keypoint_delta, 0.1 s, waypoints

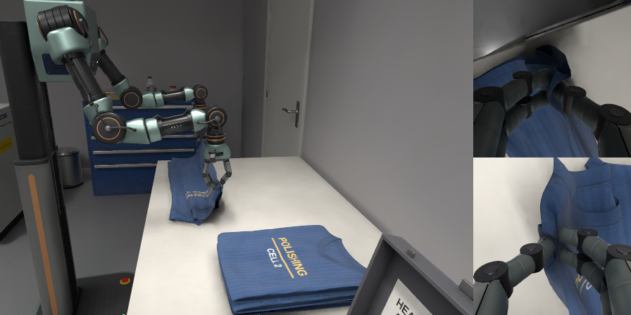R -55 442 1074, 5 100 1, -100 5 5, 2, tips 0 -6 146, 12 13 147, -12 13 147. L -166 440 1660, 4 100 1, 98 -3 -22, 0, tips 0 7 146, 12 -8 147, -12 -9 146. Base. Camera 559, 1 31 95, 100 -2 0

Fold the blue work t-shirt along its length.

R467500495495500500504500500t500530481i500476489m500476489 L466500496501500499501500499t500471482i500523488m500522489 B531496501
